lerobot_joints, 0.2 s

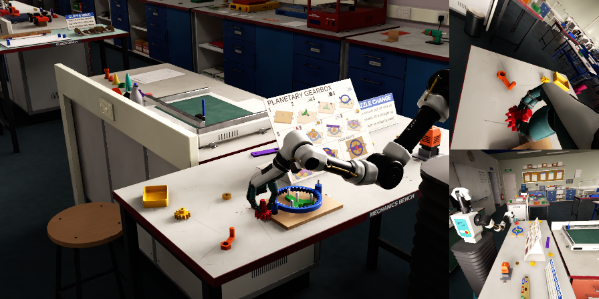R joints 42 -2 75 -17 -83 22, 629 -263 87, -2 -1 -100, 91 -42 -1, 15, tips 15 32 124, 24 62 125, 7 62 125, -10 41 58, -21 40 52. Torso joints 418. Base. Camera 1330 1030 885, -38 -84 -38, -91 42 -3
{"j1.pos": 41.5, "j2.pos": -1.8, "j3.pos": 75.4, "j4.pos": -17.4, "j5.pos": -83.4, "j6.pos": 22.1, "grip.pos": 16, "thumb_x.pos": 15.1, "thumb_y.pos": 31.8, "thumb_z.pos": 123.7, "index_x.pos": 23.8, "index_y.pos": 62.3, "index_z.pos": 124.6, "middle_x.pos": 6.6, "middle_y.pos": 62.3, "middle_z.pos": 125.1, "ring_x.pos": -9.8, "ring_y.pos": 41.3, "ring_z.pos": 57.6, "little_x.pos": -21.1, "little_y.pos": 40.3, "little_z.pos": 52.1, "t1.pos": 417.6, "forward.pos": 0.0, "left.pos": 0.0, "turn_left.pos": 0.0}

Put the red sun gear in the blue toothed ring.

{"j1.pos": 37.9, "j2.pos": -1.1, "j3.pos": 87.9, "j4.pos": -20.0, "j5.pos": -94.0, "j6.pos": 22.4, "grip.pos": 0, "thumb_x.pos": 16.1, "thumb_y.pos": 41.8, "thumb_z.pos": 121.7, "index_x.pos": 22.8, "index_y.pos": 59.3, "index_z.pos": 123.6, "middle_x.pos": 6.4, "middle_y.pos": 57.8, "middle_z.pos": 123.3, "ring_x.pos": -10.7, "ring_y.pos": 42.1, "ring_z.pos": 56.9, "little_x.pos": -21.0, "little_y.pos": 41.0, "little_z.pos": 51.4, "t1.pos": 417.6, "forward.pos": 0.0, "left.pos": 0.0, "turn_left.pos": 0.0}
